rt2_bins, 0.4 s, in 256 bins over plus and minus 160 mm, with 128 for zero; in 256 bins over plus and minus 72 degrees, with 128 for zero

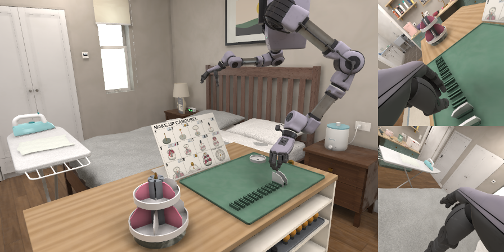R 438 -413 404, 19 2 -98, 98 -7 19, 96, tips 15 -12 123, 26 105 124, 5 106 125, -16 106 122, -40 102 103. L 28 303 108, 0 0 -100, -61 -79 0, 13, tips 15 -33 124, 22 -61 125, 5 -60 125, -11 -40 66, -27 -38 59. Base. Camera 147 1430 603, 23 -94 -26, -97 -23 -4

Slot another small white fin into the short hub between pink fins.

0 128 128 128 128 128 128 0 128 128 128 128 128 128 128 128 128 128 128 128 128 128 128 128 128 128 128 128 128 222 128 128 128 128 128 128 128 128 128 128 128 128 128 128 128 111 108 125
